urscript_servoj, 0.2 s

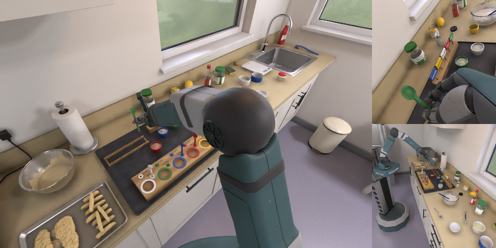R joints -32 24 107 5 98, 586 369 220, 21 83 -51, 71 -49 -51, 4, tips 15 38 125, 24 56 126, 7 57 126. Torso joints 707. Base. Head -2 44. Camera 21 171 752, 71 -2 -70, -3 -100 0
servoj([-0.5622, 0.4140, 1.8646, 0.0876, 1.7161])
rq_move(245)
set_thumb([0.015, 0.038, 0.125])
set_index([0.024, 0.056, 0.126])
set_middle([0.007, 0.057, 0.126])
set_torso([0.707])
set_base([0.000, 0.000, 0.0000])
set_head([-0.0280, 0.7765])

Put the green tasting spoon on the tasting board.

servoj([-0.4949, 0.3831, 2.0187, -0.2208, 1.7274])
rq_move(255)
set_thumb([0.016, 0.046, 0.122])
set_index([0.023, 0.053, 0.125])
set_middle([0.006, 0.054, 0.125])
set_base([0.000, 0.000, 0.0005])
